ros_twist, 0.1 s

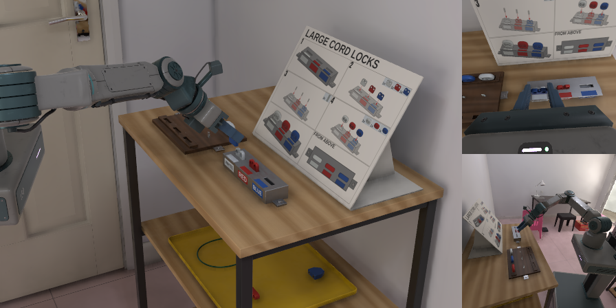R 634 -12 945, 66 26 -70, 37 -93 1, 33. Camera 521 -1349 1559, 7 89 -44, 100 -8 -1

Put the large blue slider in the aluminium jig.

twist: {linear: {x: 0.120, y: -0.205, z: -0.006}, angular: {x: 0.01, y: 0.05, z: 0.01}}
gripper: {position: 0.023}
